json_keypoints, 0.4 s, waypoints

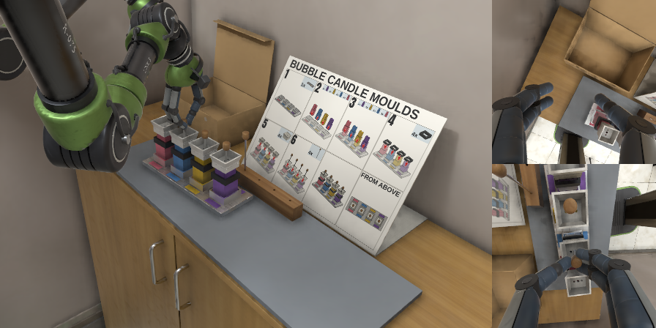R 535 21 160, -6 -2 -100, -100 7 6, 4, tips 0 -11 144, 12 11 146, -12 9 146. L 640 234 241, 26 5 -97, 22 -98 0, 62, tips 0 40 145, 12 -39 147, -12 -39 146. Base. Camera -136 -716 678, 65 54 -54, 65 -76 3
{"right": {"points": [542.6, 23.5, 279.5, 546.8, 20.2, 159.1, 523.1, 22.0, 160.5], "thumb": [0.0, -11.0, 144.4], "index": [11.5, 10.7, 145.9], "middle": [-11.5, 9.1, 145.8]}, "left": {"points": [609.2, 228.0, 356.7, 648.7, 194.6, 241.0, 630.9, 274.2, 240.6], "thumb": [0.0, 40.0, 145.3], "index": [11.5, -38.7, 146.5], "middle": [-11.5, -38.6, 146.5]}, "base": [0.0, 0.0, 0.000]}

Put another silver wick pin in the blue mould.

{"right": {"points": [543.6, 22.6, 291.0, 552.1, 18.7, 170.2, 519.5, 21.5, 172.3], "thumb": [0.0, -16.4, 144.5], "index": [11.5, 16.1, 146.1], "middle": [-11.5, 14.3, 146.0]}, "left": {"points": [609.4, 227.9, 356.6, 648.9, 194.3, 241.0, 631.0, 274.4, 240.6], "thumb": [0.0, 40.2, 145.3], "index": [11.5, -39.1, 146.6], "middle": [-11.5, -39.0, 146.5]}}
